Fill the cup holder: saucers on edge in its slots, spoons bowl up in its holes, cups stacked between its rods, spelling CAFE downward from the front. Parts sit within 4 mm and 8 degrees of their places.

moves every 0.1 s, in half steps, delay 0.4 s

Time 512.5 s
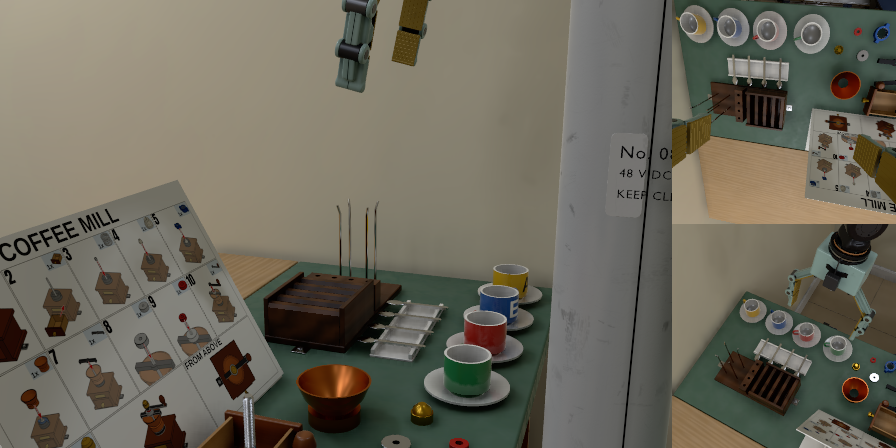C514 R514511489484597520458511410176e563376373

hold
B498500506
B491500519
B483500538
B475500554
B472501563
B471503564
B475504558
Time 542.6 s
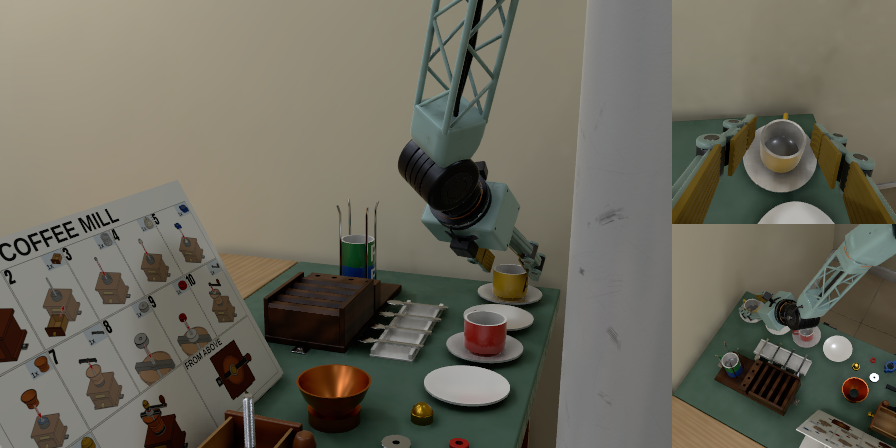C514 R575597559547560564581500441076e547447443

R502500500500500500476
hold
hold
hold
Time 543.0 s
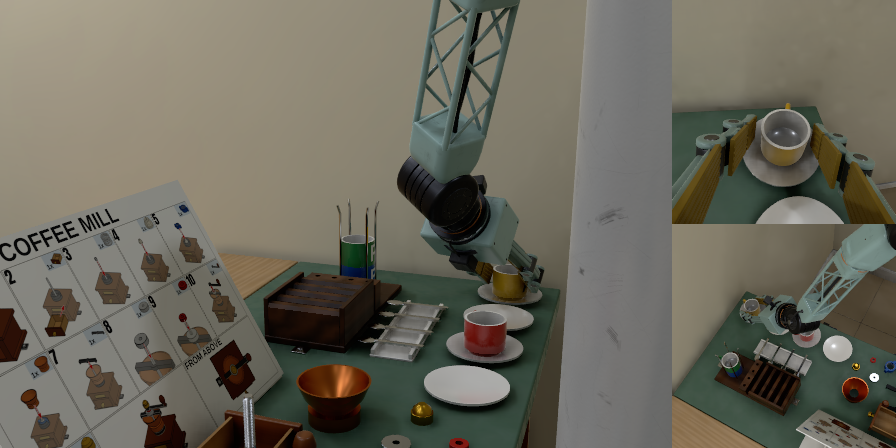C514 R575600560547560564581500441076e547449444

hold
hold
hold
R500500500500500500492
hold
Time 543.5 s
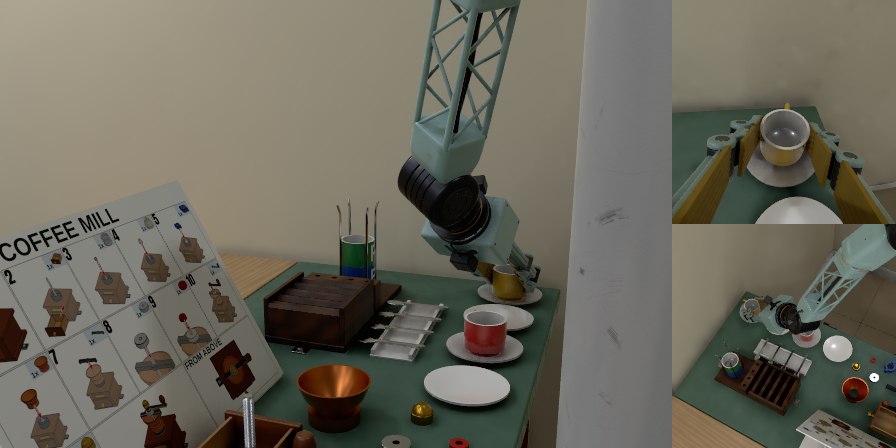C514 R576600560547560564581500441059e547449444

hold
R496464500502500500500
R492428501504500502500
R480406498504498502500
R466410502
R444418506500496498500
R428424507500494498500
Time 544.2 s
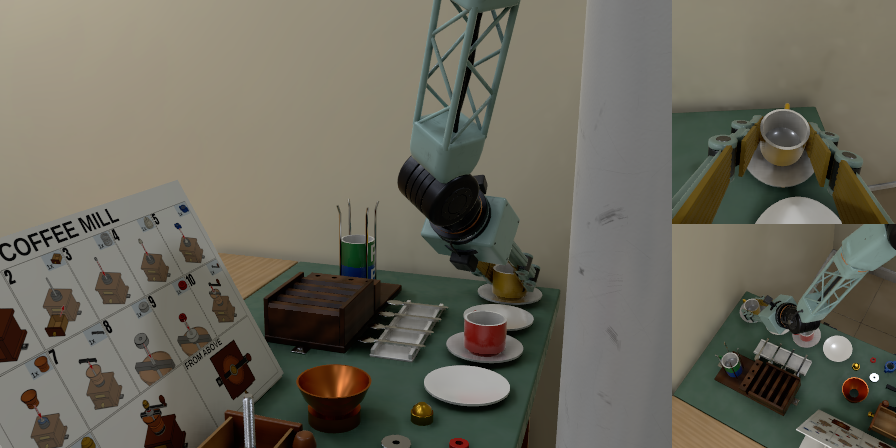C514 R575596560547559566581501441059e547444441

R418430508500492498500
R416430509500490498500
R416432509498490498500
R416432509500490500500
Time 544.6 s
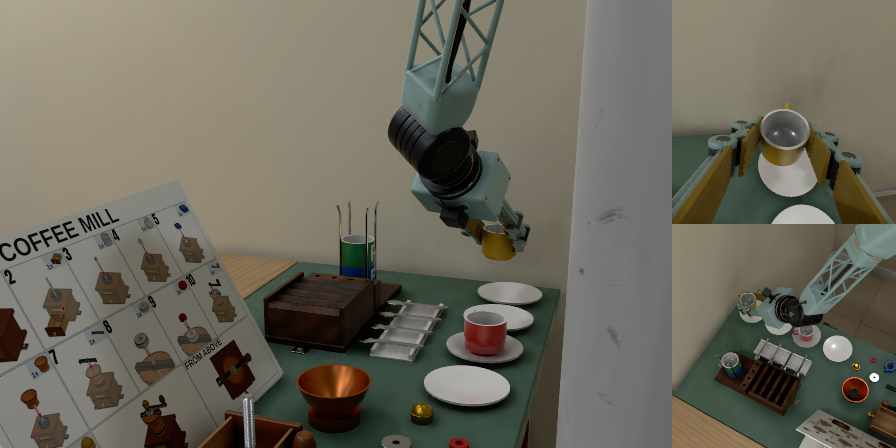C514 R566578560545559567583502444059e543433433

R412438509500490502500
R408444507500488502500
R402454508500488502500
R400466508500488502500
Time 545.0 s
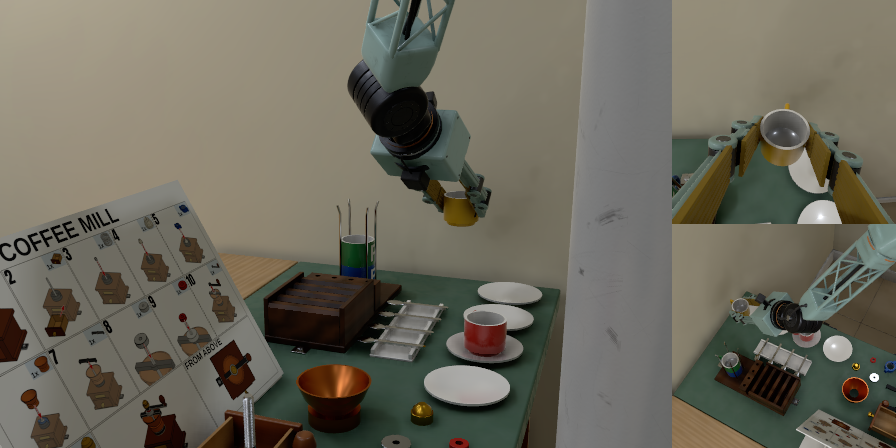C514 R549563562541559569586500449059e536426425

R397478511502488500500
R399492511502488500500
R420510508502490500500
R446524506500492500500
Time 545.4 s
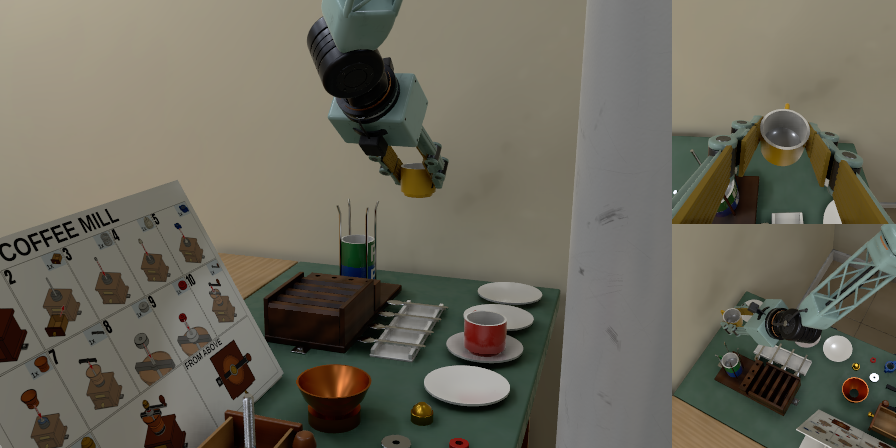C514 R530553563536560572589501455059e529423420

R474524505
R490518501498496502500
hold
hold
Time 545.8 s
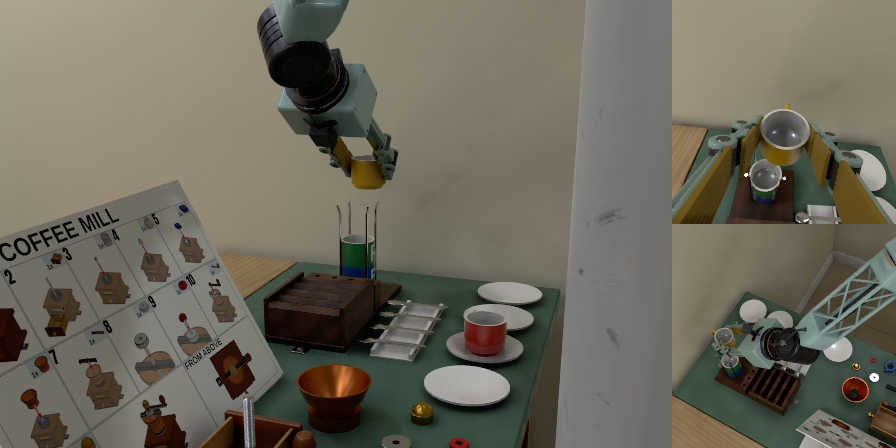C514 R511553565532560574592500461059e521427420

R502500500
hold
hold
hold
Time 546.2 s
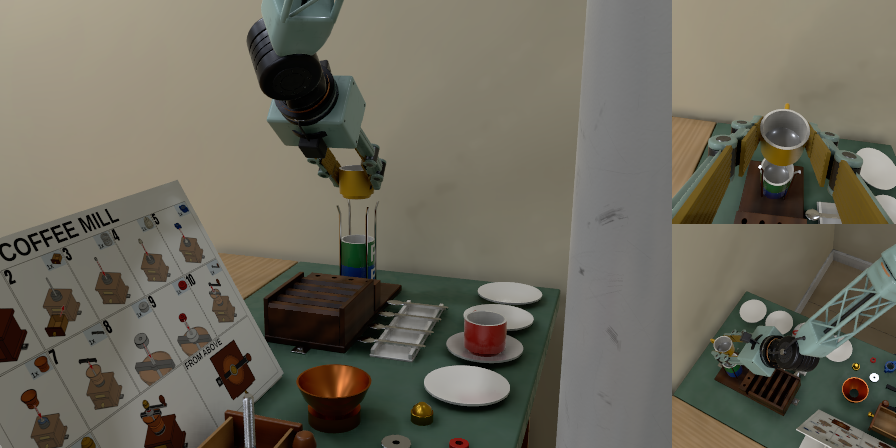C514 R509556565530560574593500463059e521428421

R500516500
R500532500
R498546502
R498548500
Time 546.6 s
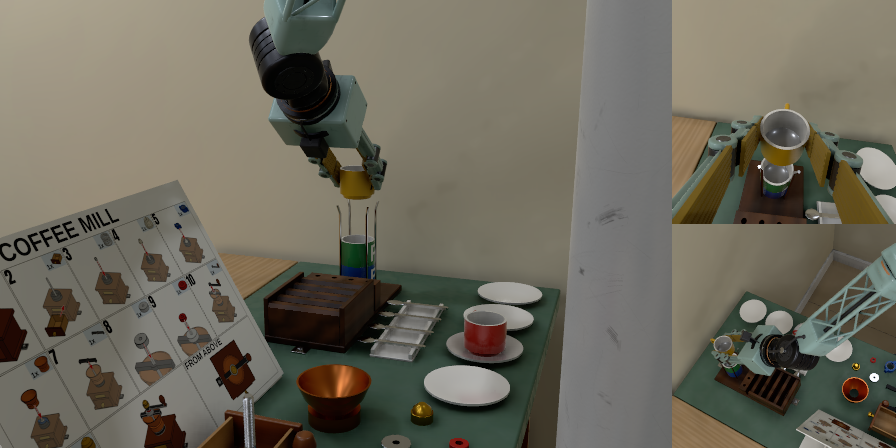C514 R509556565530560574593500463059e521428421

R500548500
R500548500
R500544500
R496544500498498504500
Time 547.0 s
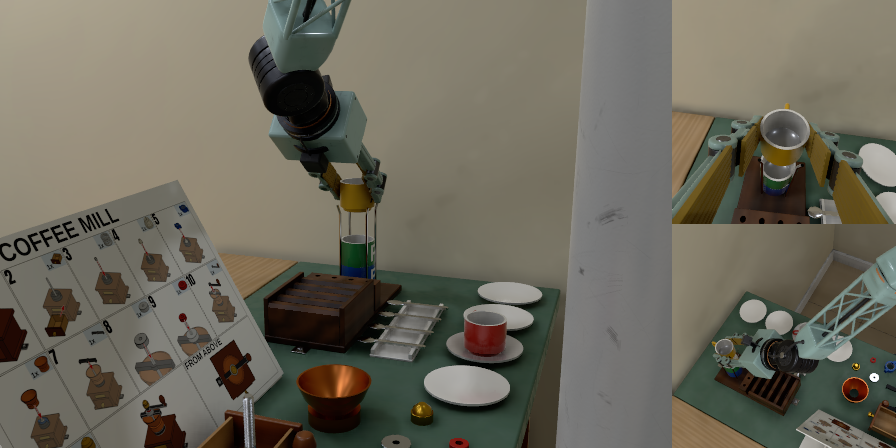C514 R509564565530561574593500463059e520432424

R502534500
R500530498
R500512500
hold
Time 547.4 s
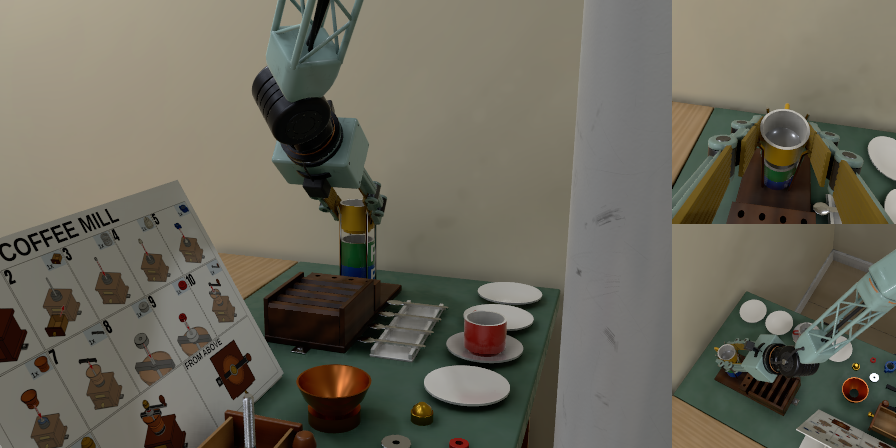C514 R510573566528561574593502464059e519437427

hold
R498500500500500500517
R500500500
hold
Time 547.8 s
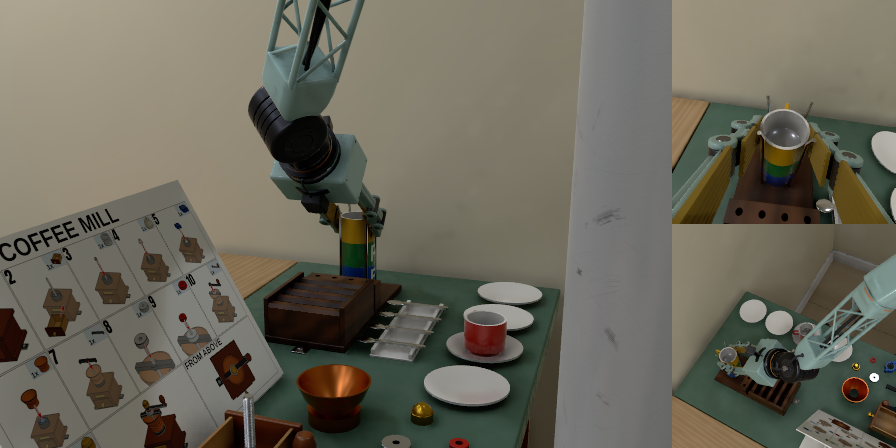C514 R509576565529560574593500463059e518440429

hold
R497498494
R484490457494496499500
R469480417488490497510
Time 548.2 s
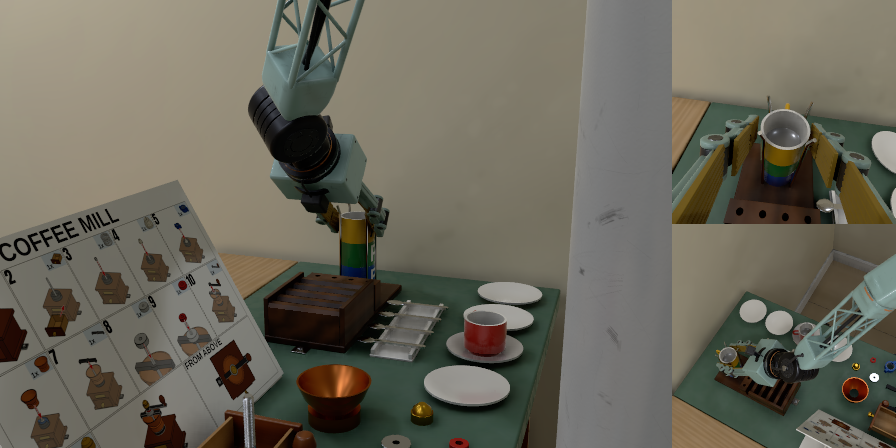C514 R509577565529560574593500463076e518440429

R471474394482488498500
R489486399476488500500
R534504422469488507500
R574516442465488512500
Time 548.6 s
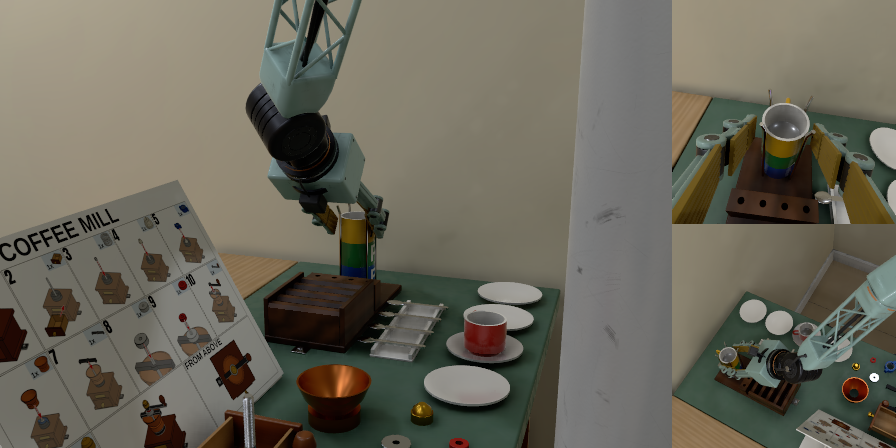C514 R506575557527562573594498466077e517434424

R588522459468486517500
R579520464472486519500
R571514464478486518500
R557512470486488518500
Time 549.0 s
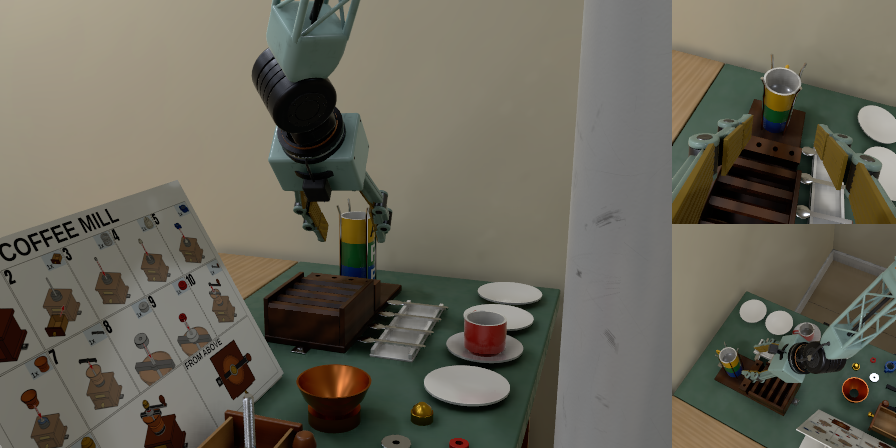C514 R511574540519575564597496475086e525421416

R545512469491490515500
R535510470493490513500
R535510468493490513500
R531512469495492513500
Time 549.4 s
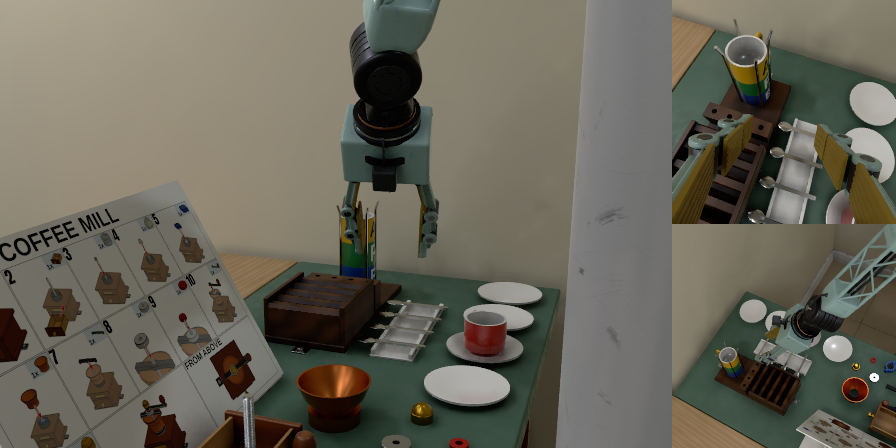C514 R525577534504584554599505485086e542415416

R521512474497494510500
R512510479499496506500
R511506487502496504500
R513504489
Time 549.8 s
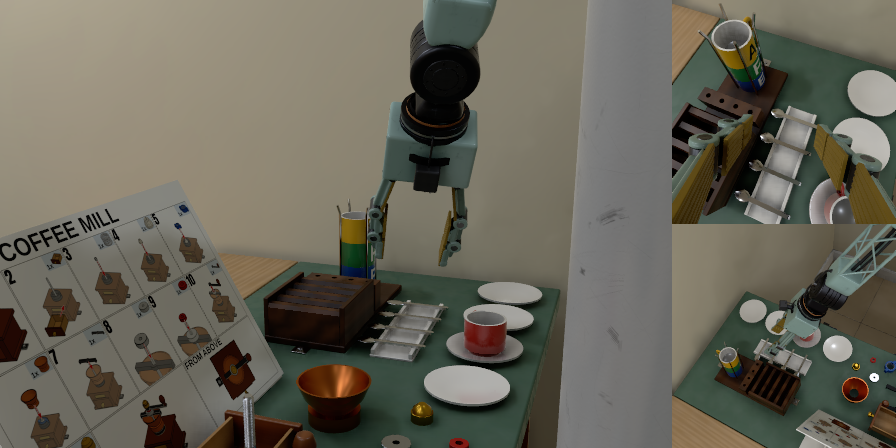C514 R532578529493585551599513491086e551411415

R513506489504498504500
R513506487506498503500
R511504487506498503500
R511502487504496504500
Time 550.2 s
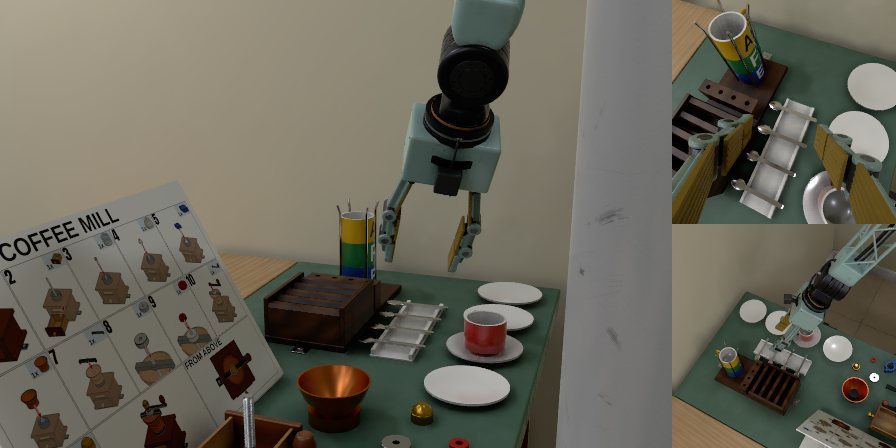C514 R534578526489585551598517494086e555411415

R511502487504496504500
R511502489
R509504487502496502500
R509502489502496504500
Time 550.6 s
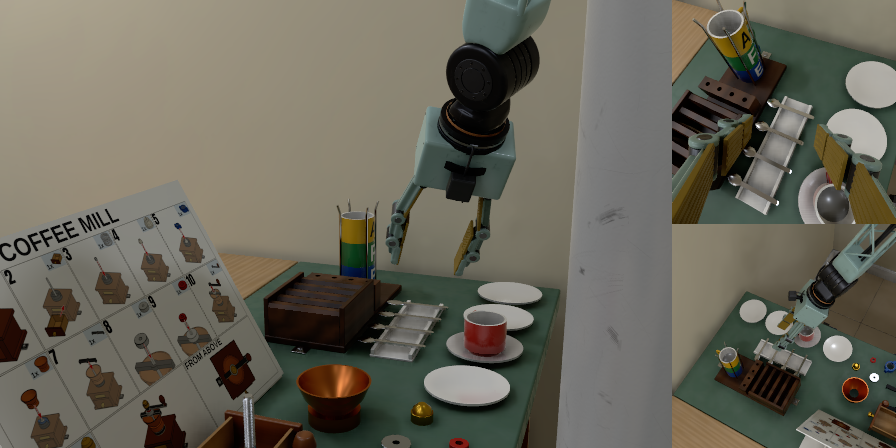C514 R536579524485584553598519497086e558410415

R511502489
R509504487500498504500
R512504483504496504500
R521502474510494503500
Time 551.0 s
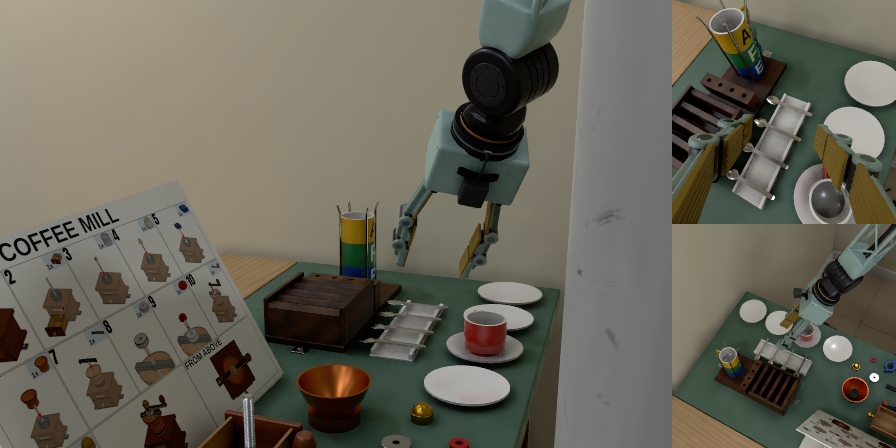C514 R539579522482582555598521499086e561409414

R528504463516494500500
R534502458518494498500
R536504458519492494500
R539504454523494488500
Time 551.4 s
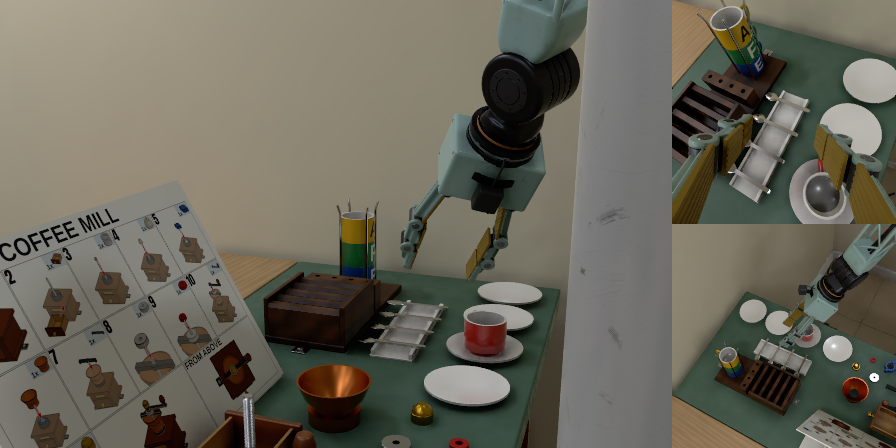C514 R541580518479580557597523503086e564409414

R539508452524496479500
R532520460521496474500
R523530473516498476500
R513532487508498483500
